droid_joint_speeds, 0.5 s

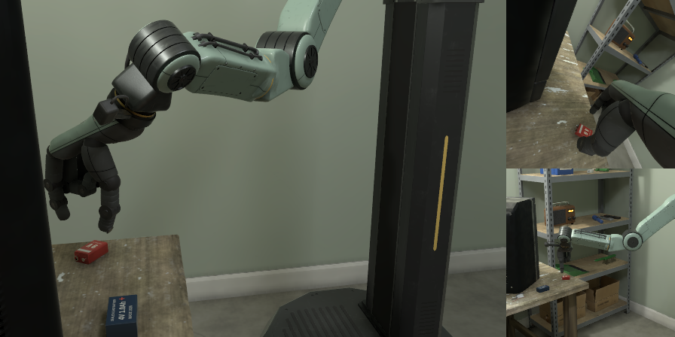R joints -49 43 59 -40 -95 81, 626 432 829, 6 0 -100, 80 -60 5, 37, tips 19 17 149, 19 95 150, 8 52 89, -13 48 80. Torso joints 574. Camera 522 1159 1106, -18 -94 -29, -98 19 0

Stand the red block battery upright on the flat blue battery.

[0.05, 0.43, -0.85, 0.04, 0.09, -0.10, 0.67, 0.000, 0.000, 0.000, 0.000, 0.000, 0.000, 0.000, 0.000, 0.000, 0.000, 0.000, 0.000, 0.000]
